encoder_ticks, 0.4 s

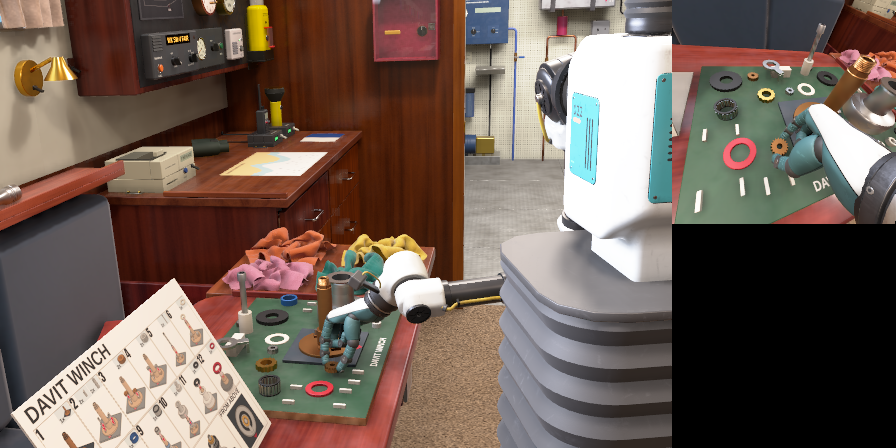R joints -15 13 104 -10 -50 72, 396 -331 41, 32 26 -91, 62 -79 -1, 14, tips 15 27 124, 15 68 126, 7 44 65, -10 41 58, -21 41 53. Torso joints 405. Base. Camera 450 894 677, -5 -96 -28, -100 7 -4
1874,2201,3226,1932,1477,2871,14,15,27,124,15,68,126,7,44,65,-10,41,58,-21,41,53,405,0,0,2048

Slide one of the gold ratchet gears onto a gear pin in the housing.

1759,2394,3311,1993,1474,3044,0,15,33,123,16,62,125,7,44,68,-10,42,59,-22,40,54,405,0,0,2048
